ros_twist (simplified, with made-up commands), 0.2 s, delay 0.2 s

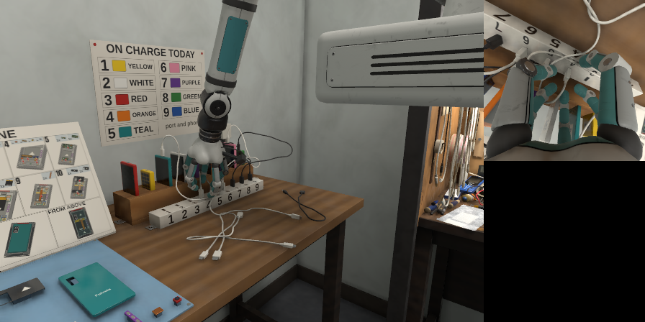R 656 -28 77, 34 -7 -94, 47 88 11, 38, tips 0 -33 146, 48 -16 147, 15 21 145, -13 18 146, -20 -7 146. Base. Camera -31 560 354, 65 -72 -23, -74 -67 -1

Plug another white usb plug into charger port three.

twist: {linear: {x: -0.017, y: 0.004, z: 0.014}, angular: {x: 0.00, y: 0.00, z: 0.00}}
gripper: {position: 0.047}
thumb: {thumb_x: 0.000, thumb_y: 0.000, thumb_z: 0.000}
index: {index_x: 0.000, index_y: 0.000, index_z: 0.000}
middle: {middle_x: 0.000, middle_y: 0.000, middle_z: 0.000}
ring: {ring_x: 0.000, ring_y: 0.000, ring_z: 0.000}
little: {little_x: 0.000, little_y: 0.000, little_z: 0.000}
cmd_vel: {linear: {x: 0.000, y: 0.000}, angular: {z: 0.00}}
